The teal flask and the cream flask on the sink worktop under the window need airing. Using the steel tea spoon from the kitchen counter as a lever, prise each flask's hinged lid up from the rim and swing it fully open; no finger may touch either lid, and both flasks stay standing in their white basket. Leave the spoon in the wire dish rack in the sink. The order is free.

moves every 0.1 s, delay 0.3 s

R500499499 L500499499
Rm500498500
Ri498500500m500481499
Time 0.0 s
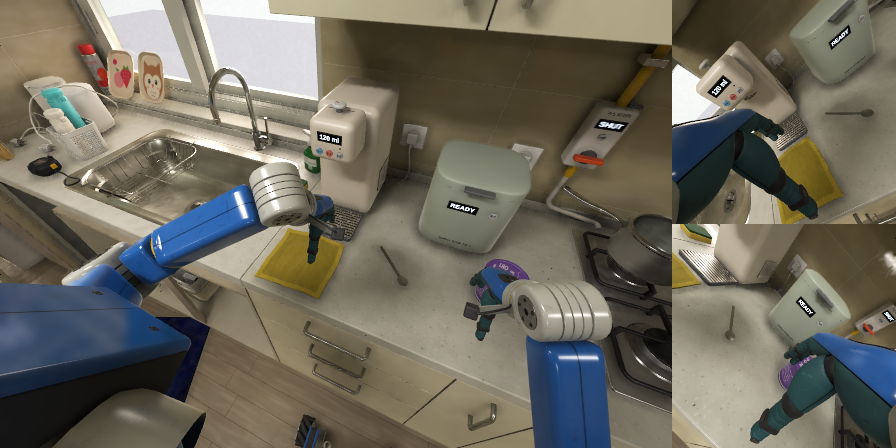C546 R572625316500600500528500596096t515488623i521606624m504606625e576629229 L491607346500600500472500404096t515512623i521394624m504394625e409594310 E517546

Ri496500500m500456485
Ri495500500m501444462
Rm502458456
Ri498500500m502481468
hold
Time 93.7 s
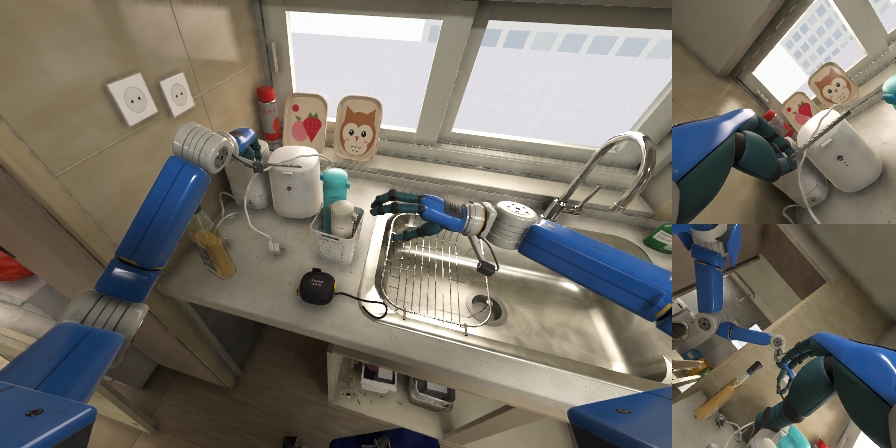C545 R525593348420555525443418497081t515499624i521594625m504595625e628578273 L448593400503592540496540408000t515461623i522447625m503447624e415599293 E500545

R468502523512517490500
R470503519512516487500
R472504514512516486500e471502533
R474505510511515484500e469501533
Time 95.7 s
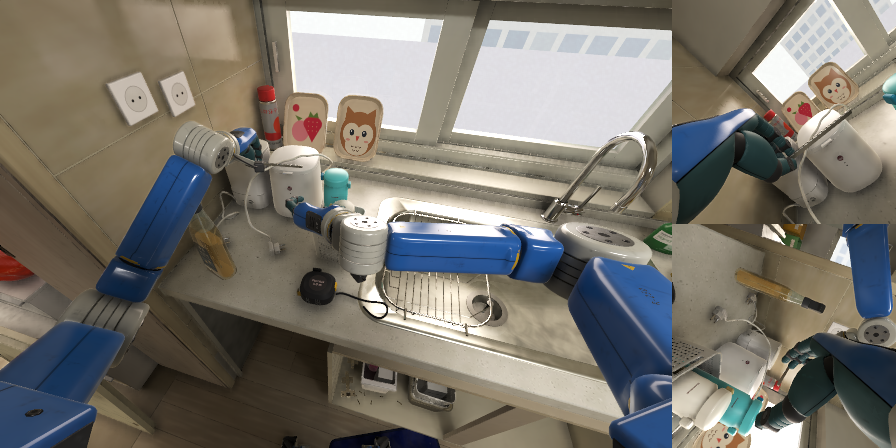C545 R492598363516541590402500517081t515499624i521594625m504595625e595576308 L449593399503592540496540409000t515461623i522447625m503447624e416599293 E500545

R499503503502503499500 L506502499500500501500
R495507508503507497500 L509503499500501502500
R491511513504512494500 L512505500500501502500
R488513517506515492500 L512505500500501502500
R486514518506516491500 L511505500
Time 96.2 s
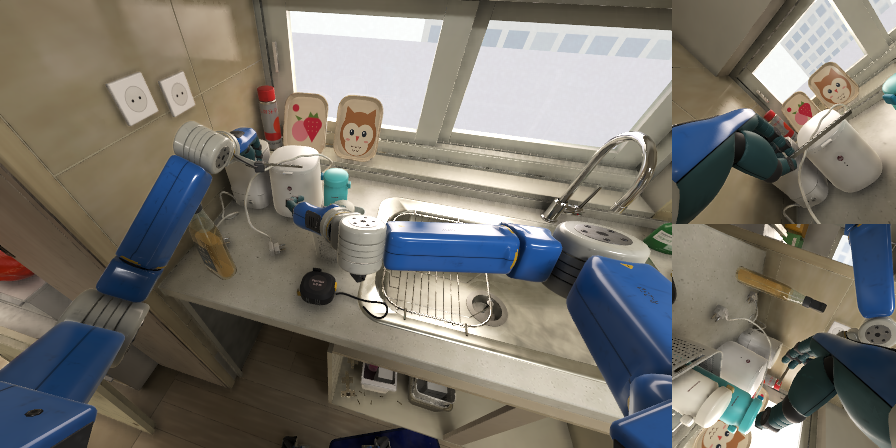C545 R492598364518540590402501519081t515499624i521594625m504595625e593577309 L449593399503592540495540409000t515461623i522447625m503447624e416599294 E500545

R486513518506516491500 L507503499500501501500
R487513517507516491500 L504501499
R490513517507515492500
R497511518505511494500
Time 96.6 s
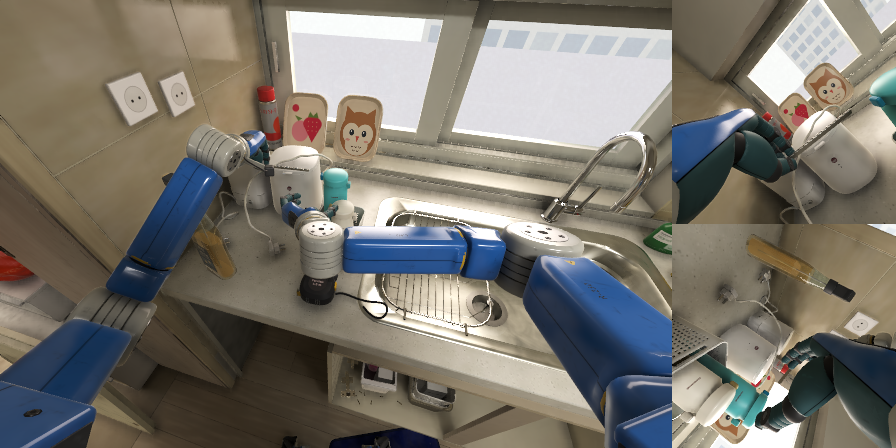C545 R487603371539530587408509539081t515499624i521594625m504595625e576581313 L453595400501592540493540409000t515461623i522447625m503447624e418600294 E500545

R506509519503507497500 L503500498
R514508519501503499500
R519507520e492495501
R521506520
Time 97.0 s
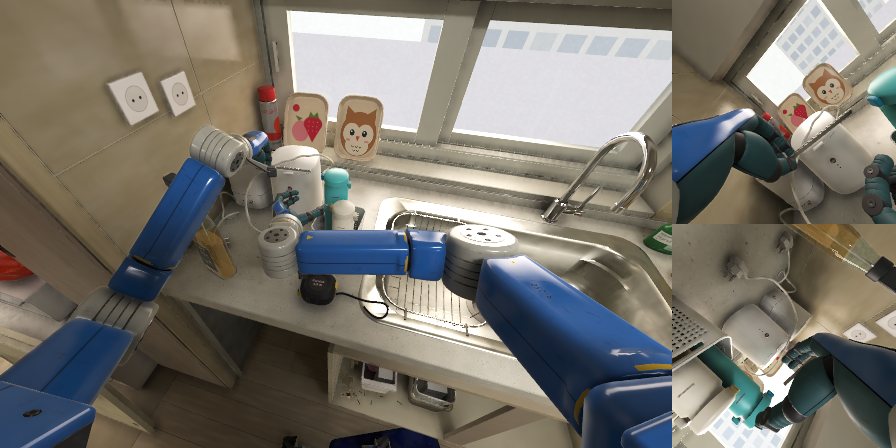C545 R484607377559518579419514557081t515499624i521594625m504595625e559583313 L454595400501592540492540409000t515461623i522447625m503447624e419600294 E500545

R520506520
R520507520
R518506519
R516505517
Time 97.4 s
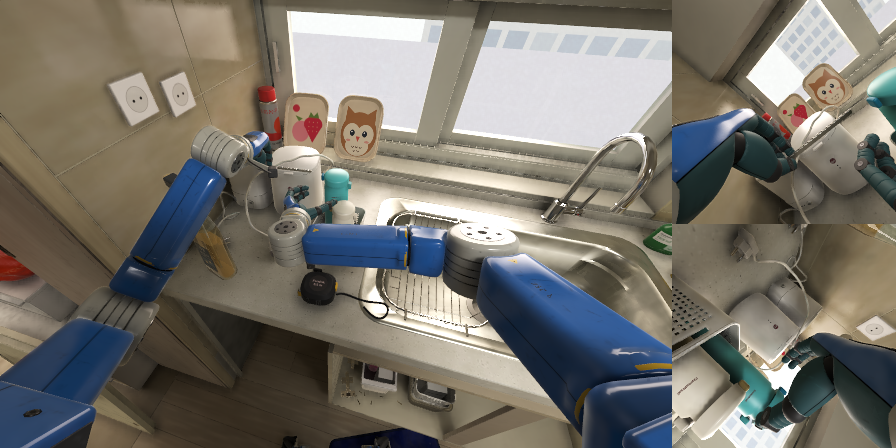C545 R489610387562515577422515561081t515499624i521594625m504595625e561582314 L455596400501592540492540409000t515461623i522447625m503447624e419600294 E500545

R514504514
R511503510
R508502505
R505501501
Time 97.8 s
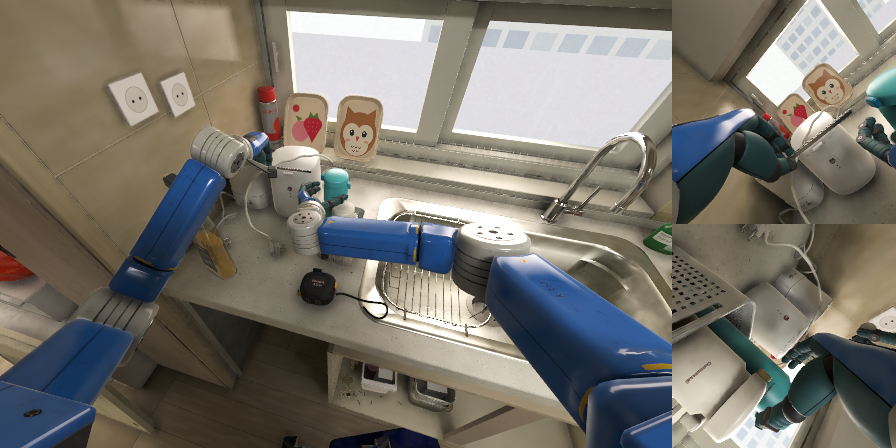C545 R496613396562516577422515561081t515499624i521594625m504595625e564582314 L454596400501592540492540409000t515461623i522447625m503447624e419600294 E500545

hold
hold
hold
hold
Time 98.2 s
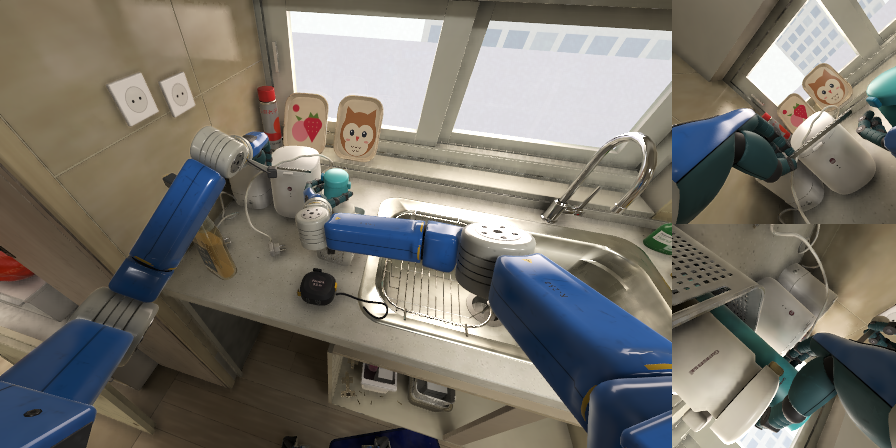C545 R499614399562516577422515560081t515499624i521594625m504595625e565582314 L454596400501592540492540409000t515461623i522447625m503447624e419600294 E500545

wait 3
R502499498t500506500i500495500m500495500
hold
Ri500495500m500495500
Rt500505500i500495500m500495500
Rt500505500i500495500m500495500
Rt500505500i501495500m500495500
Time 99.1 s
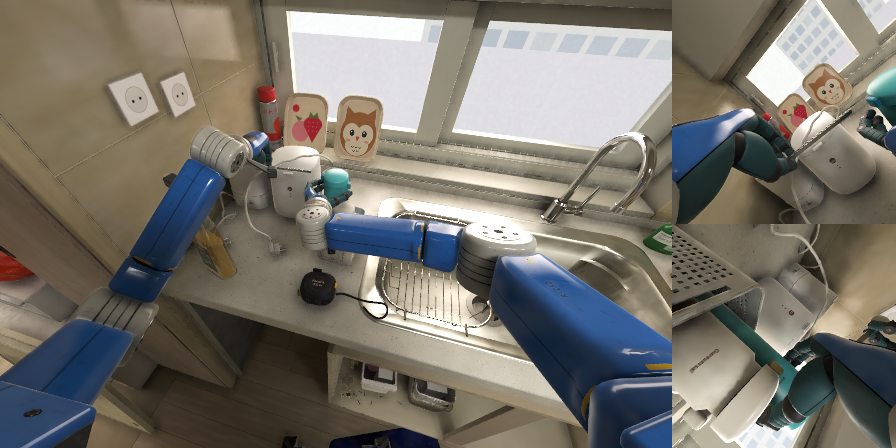C545 R499614399562516577422515560073t515503624i521591625m504591625e565582314 L454596400501592540492540409000t515461623i522447625m503447624e419600294 E500545

Rt500505500i501500500m500495500
Rt499500500m500495500
Rm500499500
Rt500512500i499491500m500497500
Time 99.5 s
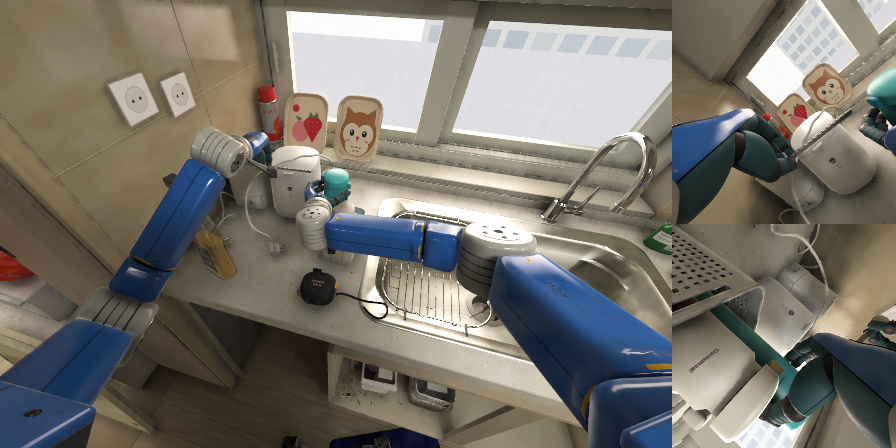C545 R499614399562516577422515560064t516507624i521586625m504586625e565582314 L454596400501592540492540409000t515461623i522447625m503447624e419600294 E500545

Rt501526497i499483499m500493499
Rt502536493i499478497m500489497
Rt502534493
Rt502534493i500477497m500487497
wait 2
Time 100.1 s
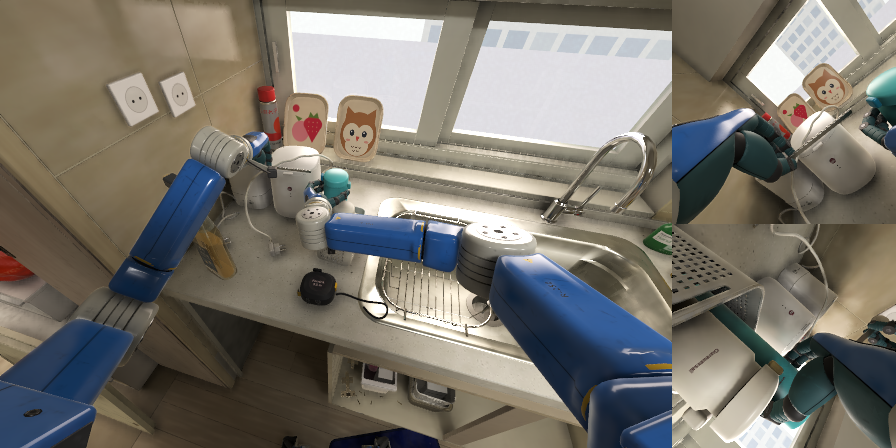C545 R499614399562516577422515560059t515510624i521585625m504583625e565582314 L454596400501592540492540409000t515461623i522447625m503447624e419600294 E500545

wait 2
L506501498498499503500
L510502498497499505500
L516503498496499508500
R502501499 L519505497495499510500
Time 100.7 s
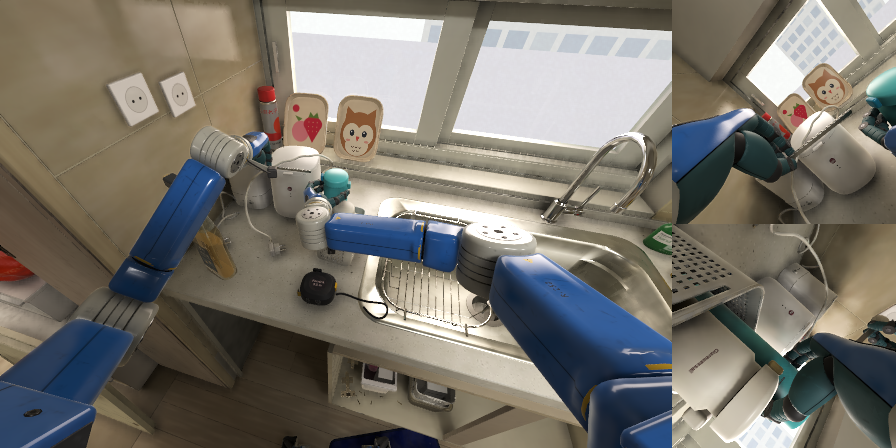C545 R499614399562516577422515560058t515510625i521585625m504583625e565582314 L454596400500592540492540408000t515461623i522447625m503447624e419600294 E500545

L517506498496499508500
L511509498
L507509498499500501500
L505509499
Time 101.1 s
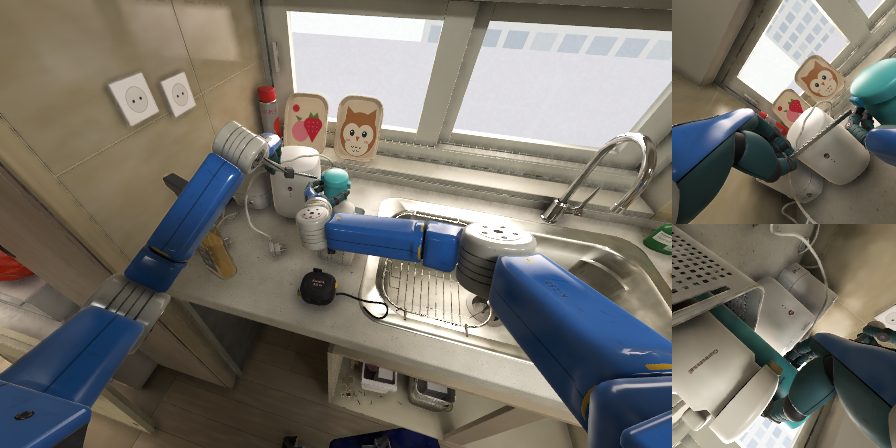C545 R499614399562516577422515560058t515510625i521585625m504583625e566582314 L459597399490593535490534406000t515461623i522447625m503447624e423597298 E500545

L504506500500500499500
L505504499
L505502499
L505501499
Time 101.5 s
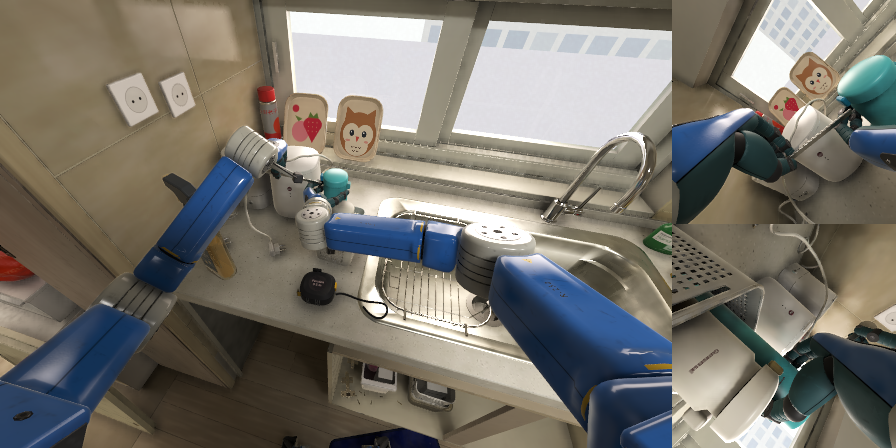C545 R499614400562516577422515560058t515510625i521585625m504583625e565582314 L462601399487594532489531406000t515461623i522447625m503447624e425598299 E500545

hold
hold
hold
L500502499500500497500
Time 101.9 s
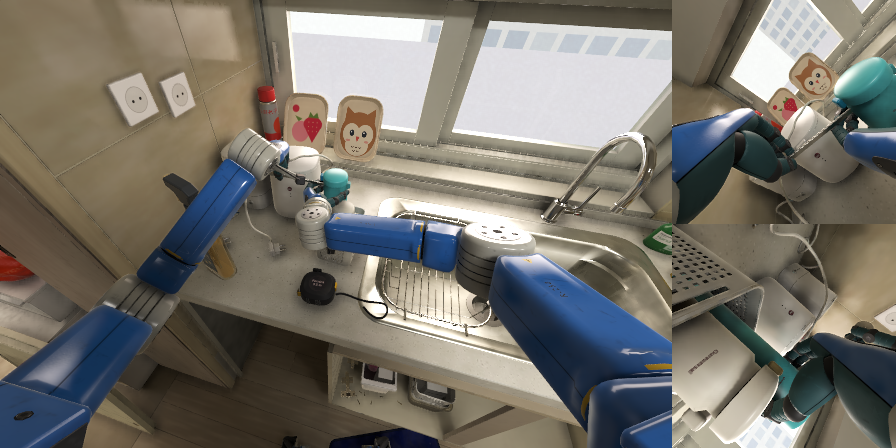C545 R499614400562516577422515560058t515510625i521585625m504583625e565582314 L464601399488594533490531406000t515461623i522447625m503447624e426598299 E500545

L499504499501500494500
L498507499501500490500
L498509499501501488500
L498510499501501487500
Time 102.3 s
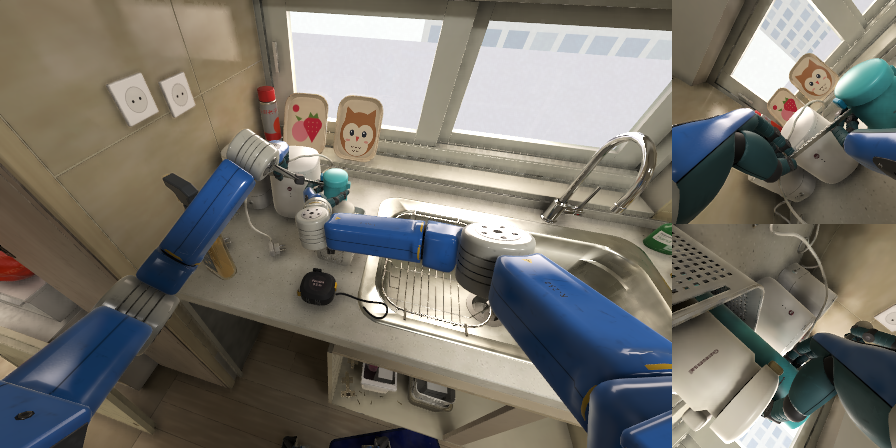C545 R499614400562516577422515560058t515510625i521585625m504583625e565582314 L463602399491594533491532406000t515461623i522447625m503447624e426599299 E500545

L498510499500500487500
L499510499500500487500
L500510499500500487500
L501511499501500487500
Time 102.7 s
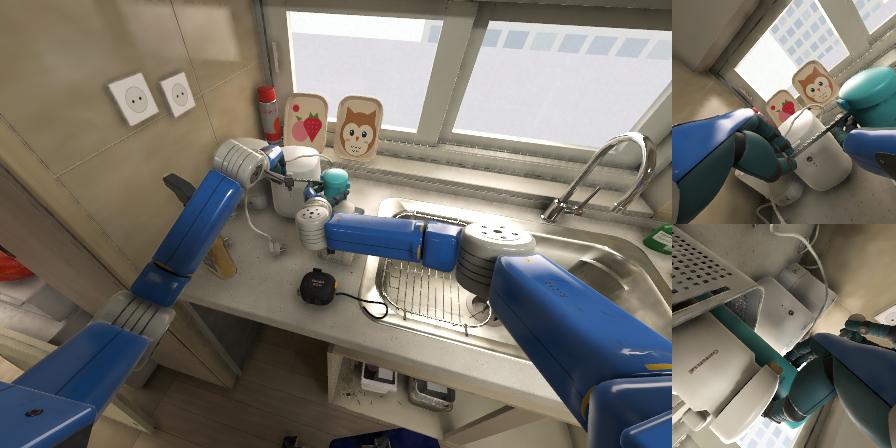C545 R499614400562516577422515560058t515510625i521585625m504583625e565582314 L463605399507594534496535406000t515461623i522447625m503447624e424603294 E500545

L501510499501500487500
L501511499500500487500
L502511499500500487500
L503510498500500488500
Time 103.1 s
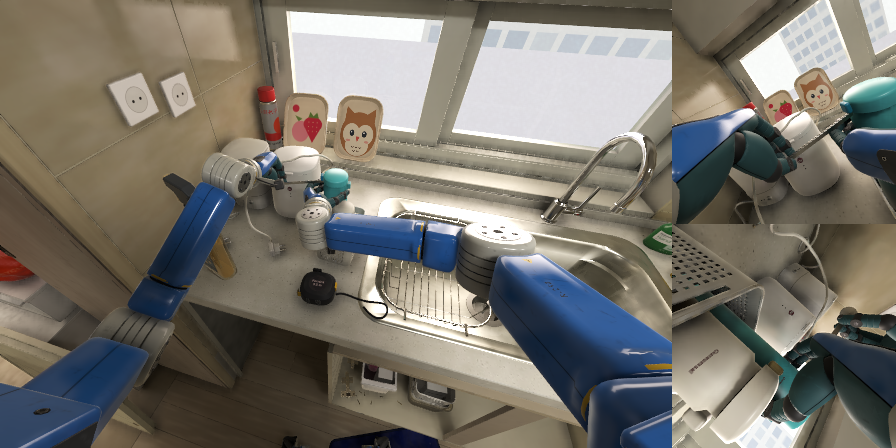C545 R499614400562516577422515560058t515510625i521585625m504583625e565582314 L463609399523591535502535406000t515460623i522447625m503447624e424607290 E500545

L504510498500500490500
L504508499500500493500
L505506499500500496500
L505505499500500498500
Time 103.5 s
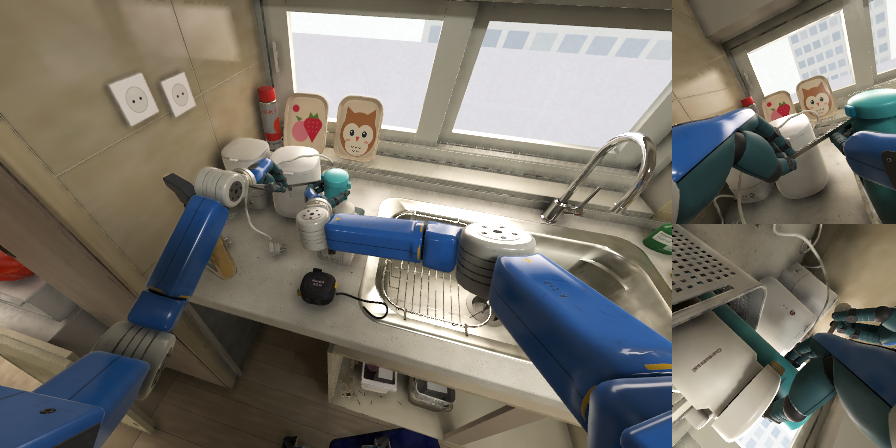C545 R500614400562514577422516560058t515510625i520585625m505583625e565582314 L463612399542584535509535407000t515460623i522447625m503447624e425611286 E500545

hold
hold
L504506498
L504508498
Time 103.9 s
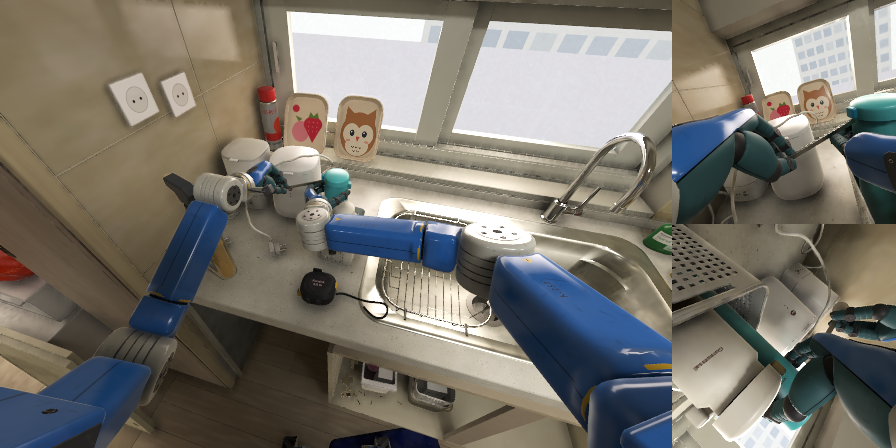C545 R500614400563514577422517560058t515510625i520585625m505583625e565582314 L464613399546581536512535407000t515460623i522447625m503446624e426613285 E500545

L505509499i498512494
Rm498489498 L505508499
hold
L504505498
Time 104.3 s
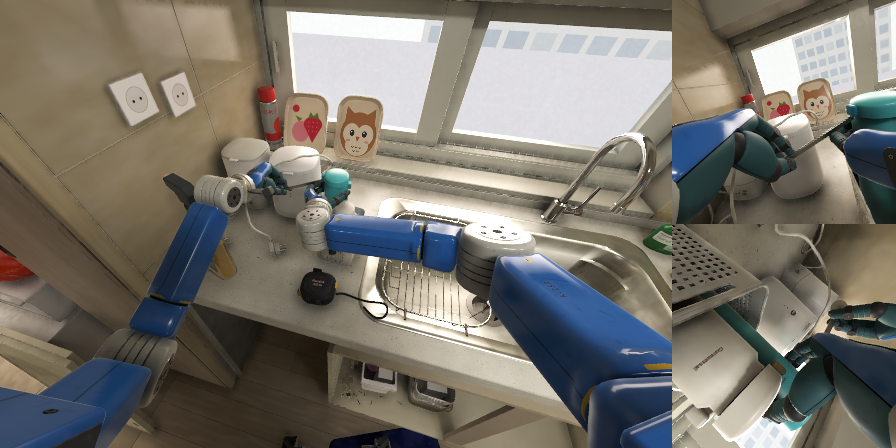C545 R500614400562513577422517560059t515510625i520585625m506582625e565582314 L464614399546581536512535407000t515460623i522447625m503446624e426613284 E500545

hold
hold
L504507499
L505510499
hold
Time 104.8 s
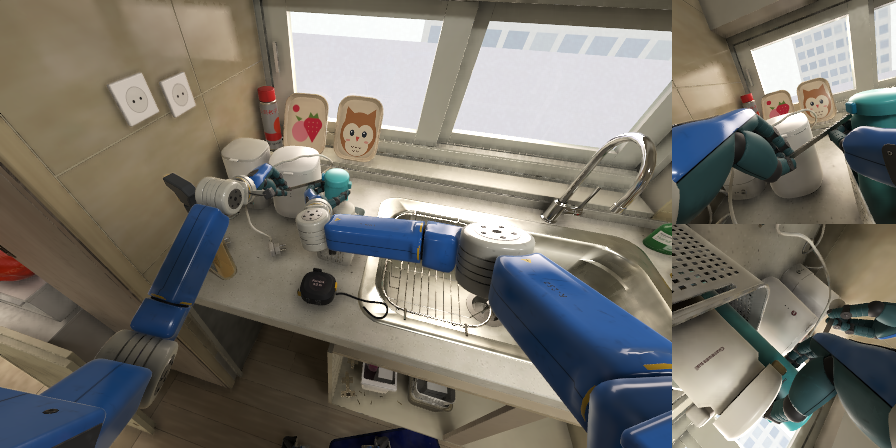C545 R500614400563513577422517560059t515510625i520585625m506583625e565582314 L464615399546581536512535407000t515460623i520447625m503446624e426613284 E500545

L504506499
L503501499
hold
hold
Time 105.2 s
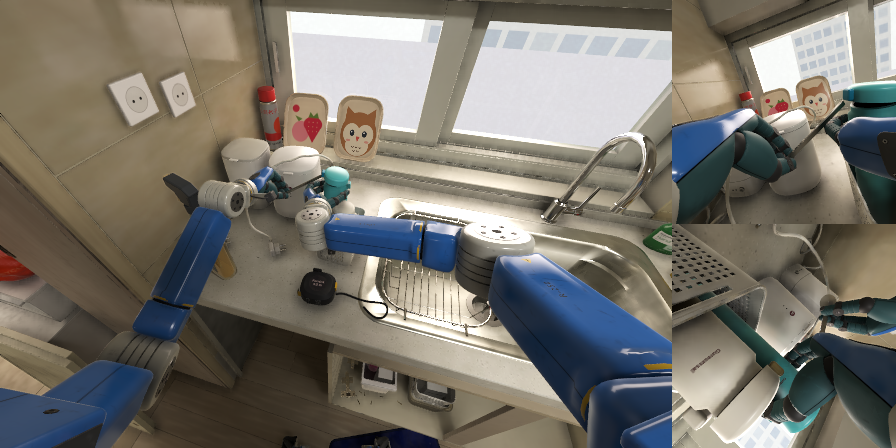C545 R499614400562514577422516560059t515510625i520585625m504583625e565582314 L464618399546581536512534407000t515460623i520447625m503447625e427614283 E500545

hold
L501497499500500504500
L500493499500500509500
L499489499500501514500
L499487498499501518500
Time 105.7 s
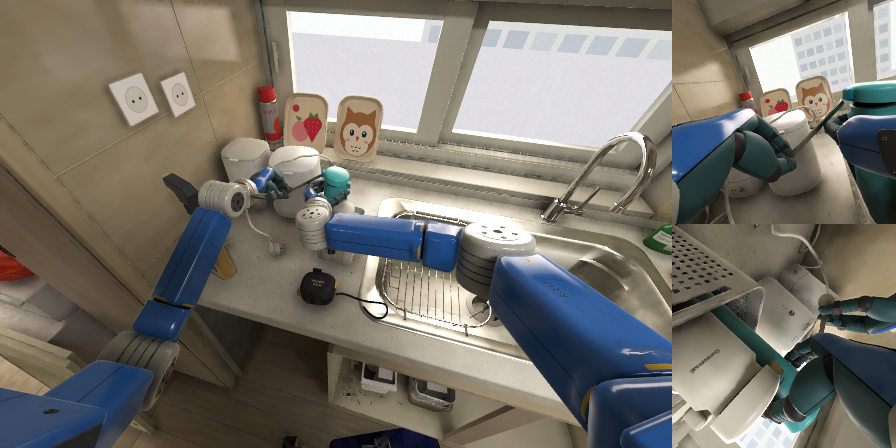C545 R499614400562516577422515560059t515510625i521585625m504583625e565582314 L464618399546581536512534407000t515460623i520447624m503447625e427614283 E500545

L502485498499500519500
L505484498500500517500
L506482499500500511500
L507481500499500507500
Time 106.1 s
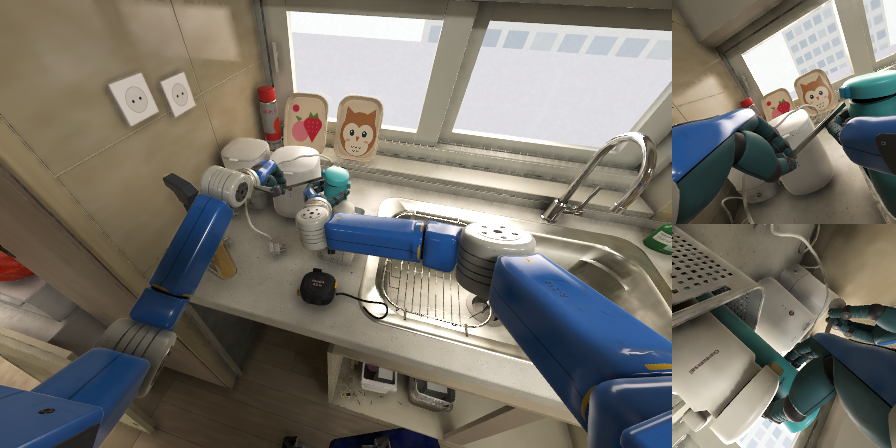C545 R499614399562516577422515560059t515510625i521585625m504583625e565582314 L463613399528589535503535407000t515460623i520447624m503447625e425611287 E500545

L507482501497502508500
L507485502496504510500
L511484502495504509500
L515484502495504507500t499482493i500513495
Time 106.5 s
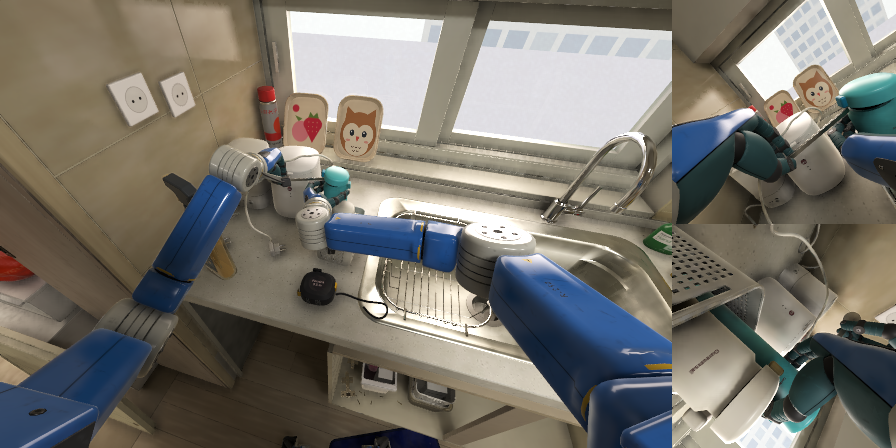C545 R499614399562516577422515560059t515510625i521585625m504583625e565582314 L464605399513593534498535406000t515460623i520447624m503447625e425605292 E500545

L518482501495504506500
L520483500496503504500
L523485498498502502500
L525489497t501480492m501507497
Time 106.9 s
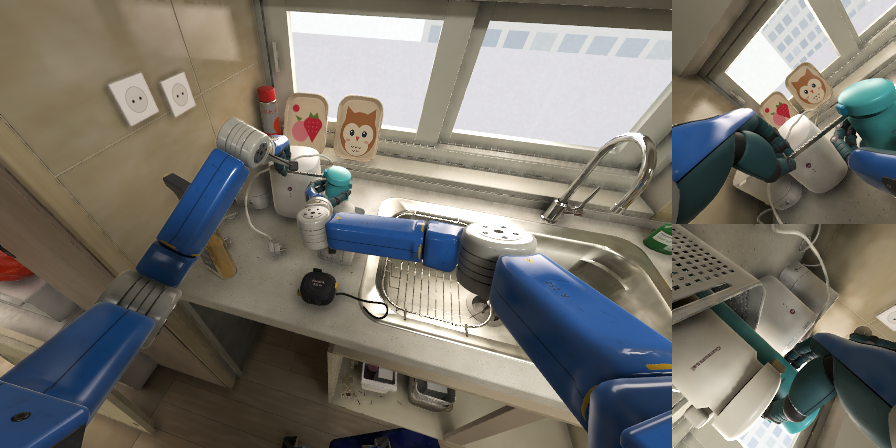C545 R500614400563515576422515561059t516509625i520584625m504582625e566582314 L467599401503596527489527404000t514460623i521447625m503447624e427597300 E500545

L527494497
L529499497t507480492i499511495
Ri501480497m500492498 L531506496t509480492i499512494m501505498
L532511497
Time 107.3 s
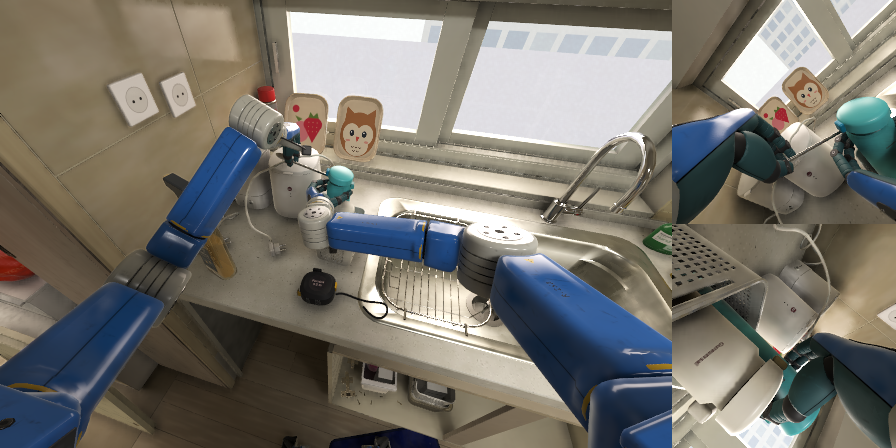C545 R501614400563515576423515562059t516508625i520583625m504581625e566582314 L472592401500597525487524404000t509461623i521448625m504448623e431591306 E500545

L528515498
L525518498
L520520499
Rt499537492 L516520500
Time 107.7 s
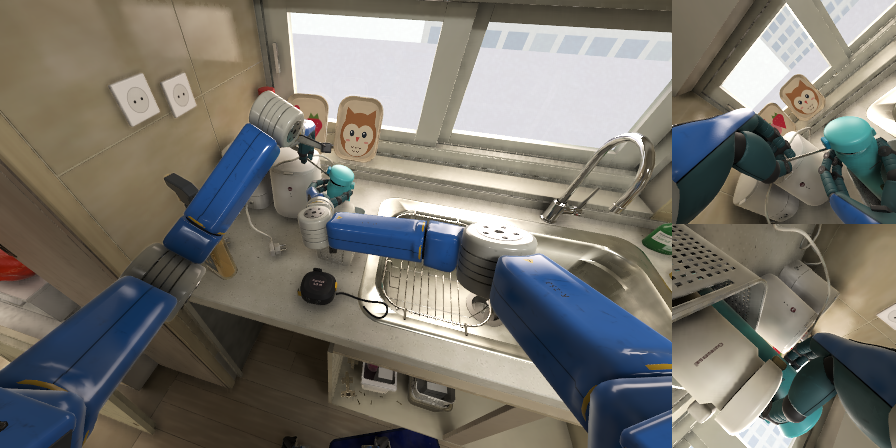C545 R501614401563515576423515562059t517508625i521583626m504580625e566582315 L483589400500597526487525404000t507459622i521450623m505452622e437590309 E500545

L511519500
hold
L500511501
L493508500
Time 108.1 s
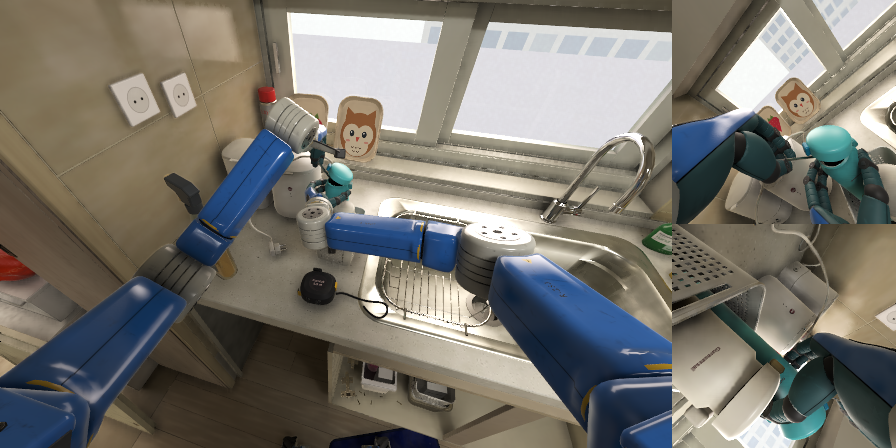C545 R500614401563515576422515561058t516509624i521584626m504582625e565582315 L489591400501597526486526404000t509459622i521450623m505450623e441591309 E500545

L484505501499501500500
L479501502500500500500
L478498502501500500500
L481495501
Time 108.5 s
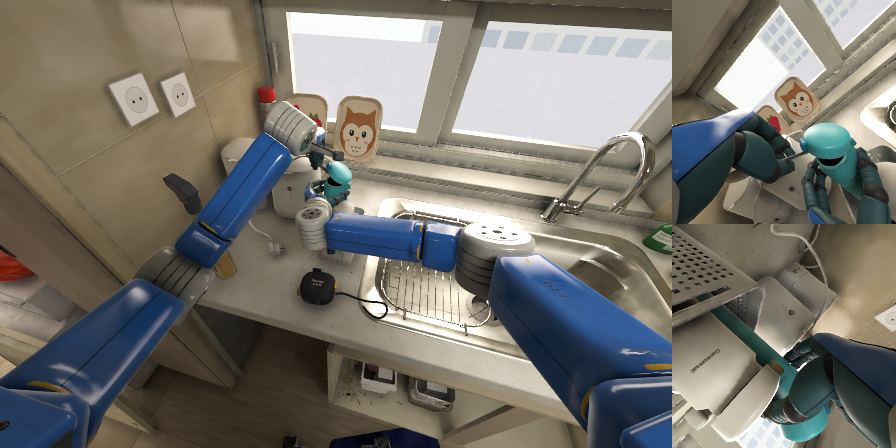C545 R499614400562516577422515560058t515509624i522584625m504582625e565582314 L487593399501597526486526404000t512460623i521448624m505450623e440592308 E500545

L488496499
L493498498500500501500
L498499499
hold
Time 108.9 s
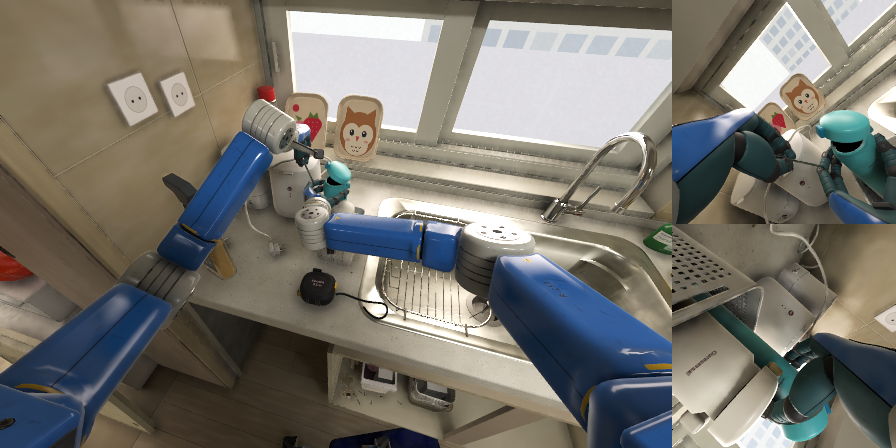C545 R499614399562516577422515560058t514510624i522584625m504582625e565582314 L478592400502596527486527405000t510458622i521451623m505449624e434592306 E500545

Lt505482493i499509496
hold
Rt502527496i500483498m500492499
Rt500509500i500494500m500497500 L502498498
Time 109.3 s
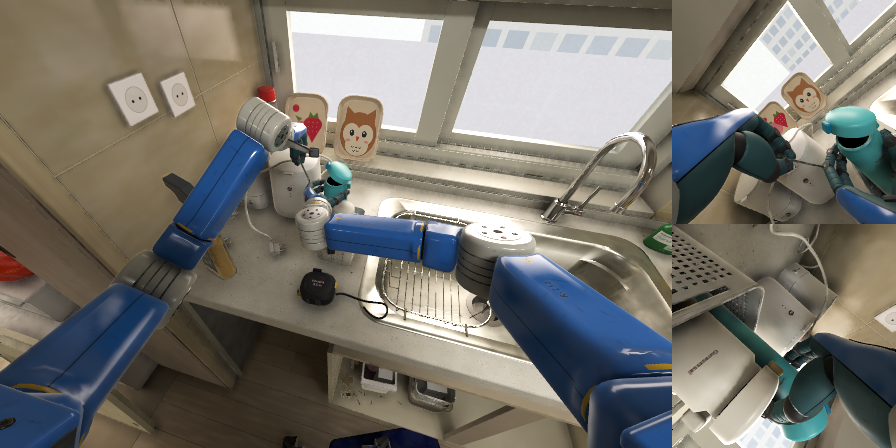C545 R499614399562516577422515560058t514510624i522584625m504582625e565582314 L477591400501596527486527405000t510458622i521451623m505449624e433592306 E500545

Rt500499500i500501500m500501500 L502496498
Rt500497500i500503500m500503500 L502492499
Rt500496500i500505500m500505500 L501490499
Rt500485499i500513500m500516500 L501490499
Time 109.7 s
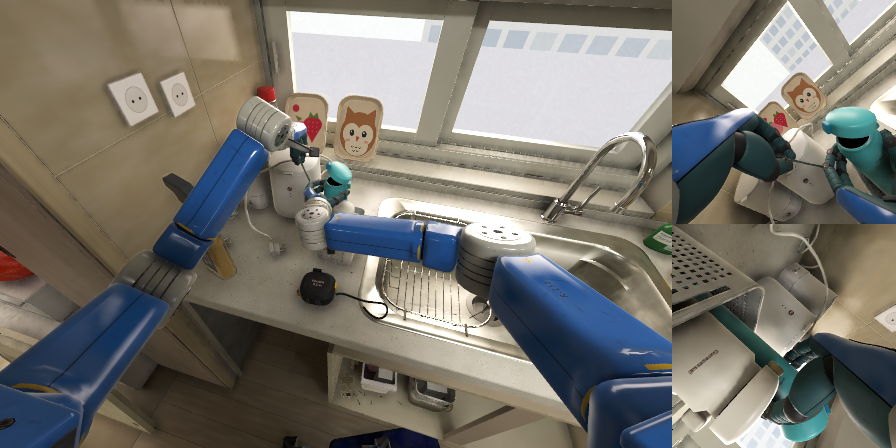C545 R499614399562516577422515560060t514508624i521584626m504583625e565582314 L477591400501596527486527405000t510458623i521450623m505449624e433592306 E500545

Rt500488500i500513500m500512500 L502492499
Rt501493500i500506500 L502494499
Rt501500500 L502496499
hold
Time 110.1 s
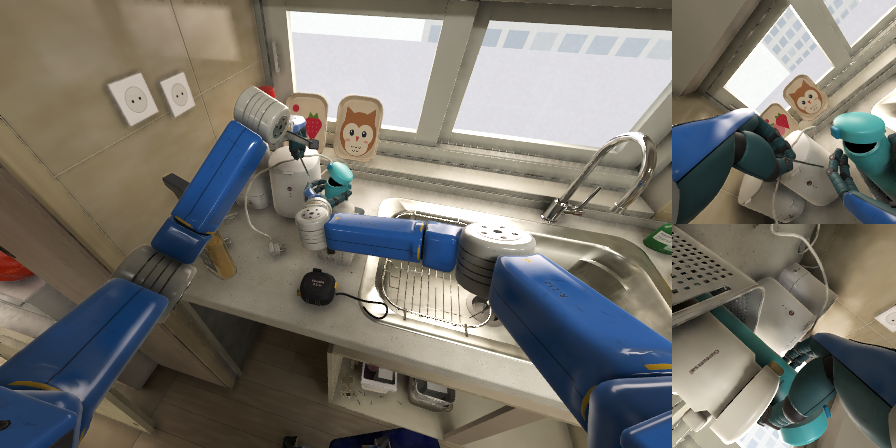C545 R499614399562516577422515560080t514499624i521595626m504593626e565582314 L477587400501596527486527405000t510458623i521450623m505449624e433590307 E500545

Rt500501500
Rt500501500 Lt504482493i499511496m500505498
hold
R501500498
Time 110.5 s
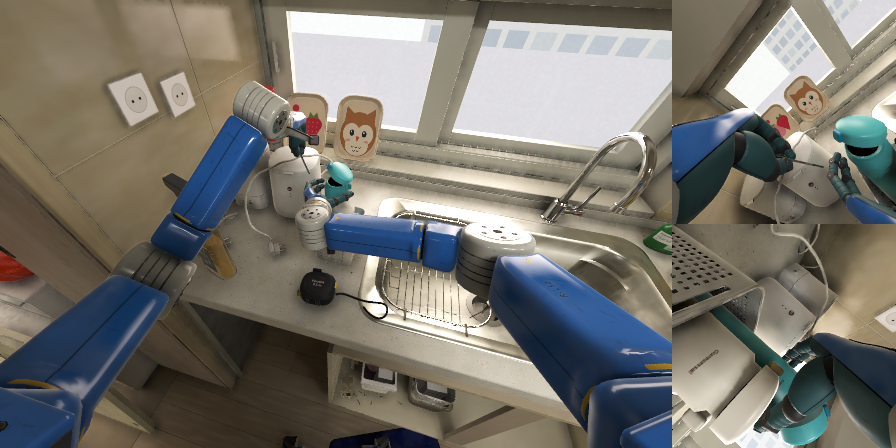C545 R499614399562516577422515560086t515496624i521597626m504597625e565582314 L477585400501596527486527405000t510458623i521450623m505449624e433589308 E500545

R499499495 Lt505481492m500507497
R495497490 L501500498
R491496485
R487495481
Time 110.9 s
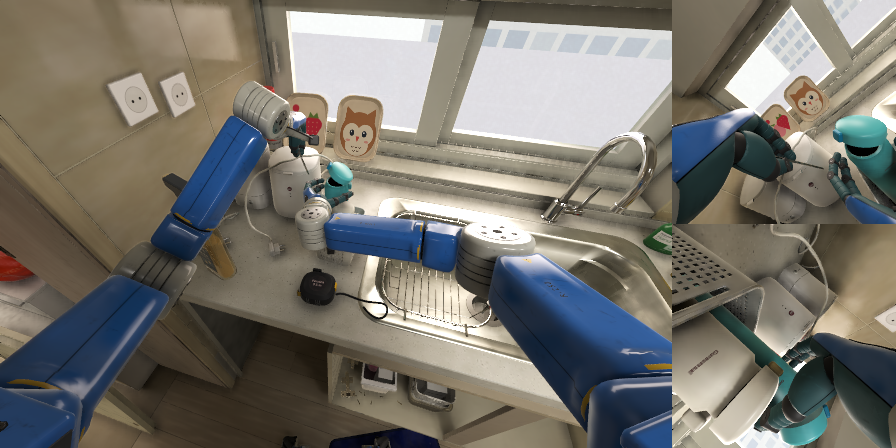C545 R499614399562516577422515560085t515497624i521597626m504597625e565582314 L477585400501596527486527405000t509458623i520451624m504449624e433589308 E500545

R484493477e476498501 L501501499t505480492i500511495
R481491473t500506500i500496500m500494500e474498501
R479489470501497500500t500512500i500490500m500488500e476498501
R478488468500495500500t500512500i500490500m500488500 Li497509496
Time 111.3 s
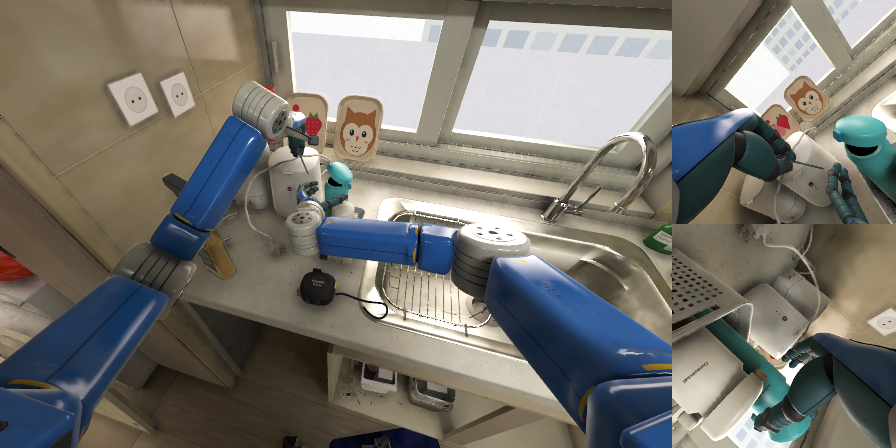C545 R494612393562516577422515560085t515497624i521597626m504597625e563582314 L477585400501596527486527405000t509458623i520451624m504449624e433589307 E500545

R478486467500492500500t500511500i500490500m500488500
R479486468500490500500t500511500i500490500m500488500
R486490476503487498500t500511500i500490500m500488500 Li498511495m501507497
R494495485505486497500t500510500i500489500m500488500 L502500498
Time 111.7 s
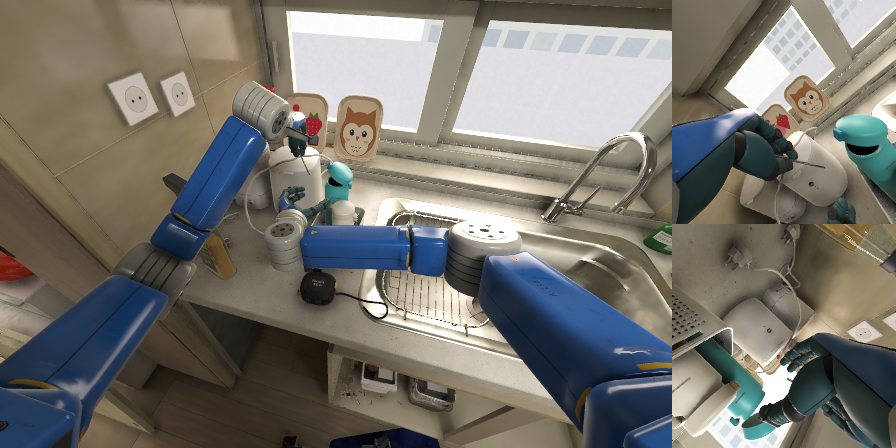C545 R484607381558516580419515556063t515508624i521587626m504586625e560581314 L477585400501596527486527405000t510458623i523452624m504449624e433589307 E500545

R499498491506485496500t500509500i500487500m500489500 L500500494501502500500
R501499493507484495500t500509500i500493500m500495500e507489504 L498501489501505500500i497509496
R501499493507483495500t500503500i500493500m500496500 L495501483500508500500
R500498493507483495500t500504500 L493500478500509500500
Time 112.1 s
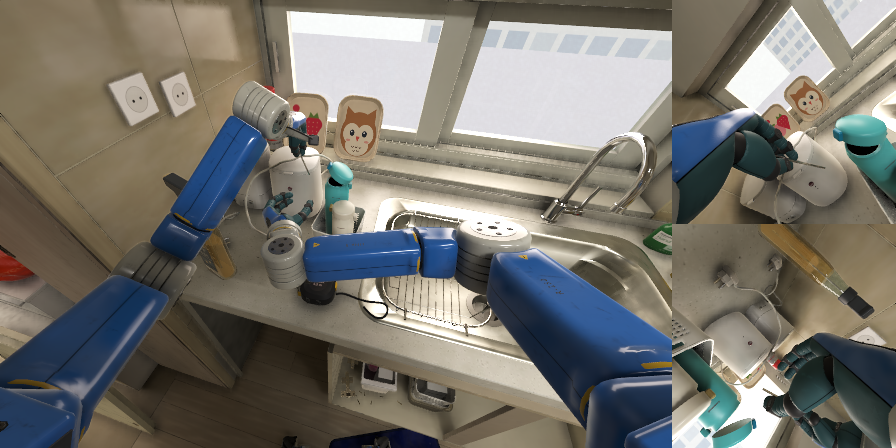C545 R478603372542510590410516540038t515520625i521575626m504571626e564580315 L477585400501596527486527405000t510458623i523453624m504449625e434589308 E500545

R500499492507484495500t500502499i500496499 L492500475500510500500i497510495
R500499492507484495500t500509498i500493498m500496499 L491500475499511500500
R501498493507483495500t500502500i500500499m500499500 L492500476499511500500e471506483
R501499494507484495500 L493501477500510500500
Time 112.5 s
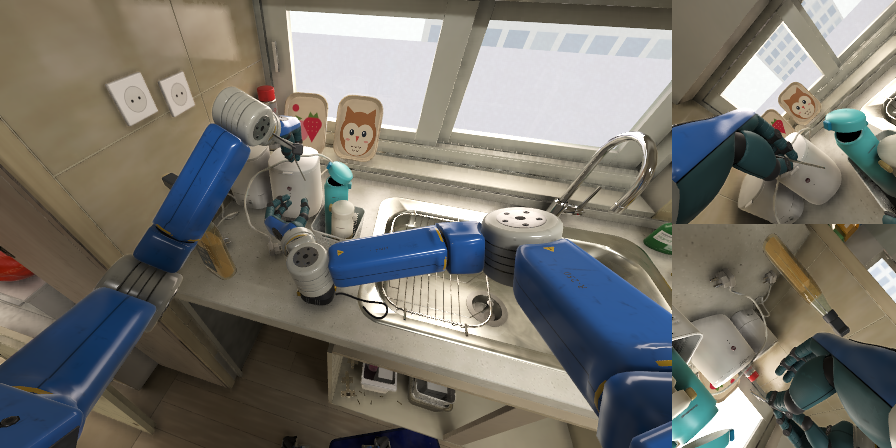C545 R476601370519498598404520519025t515526625i521566626m504566626e572576315 L474585392504596528475528407000t510458623i523452624m504449625e428592304 E500545

R502500495506486495500i500503501m500502500 L494501479500509500500
R502499496505487496500m500501500 L495501481499508500500
R502499497504491497500t500499500 L497500486499506501500
R501500497502495499500 L499500492500503501500
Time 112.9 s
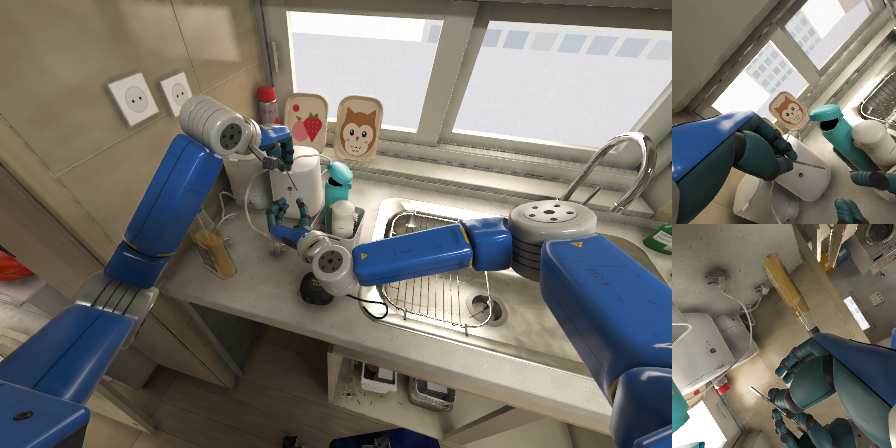C545 R475600368495487599404526498020t515529624i521565625m504564625e581572315 L470585383509596527461528412000t510458623i522452624m504449625e419595299 E500545

R501500498501497500500 L500500496500502500500
L501501498
hold
hold
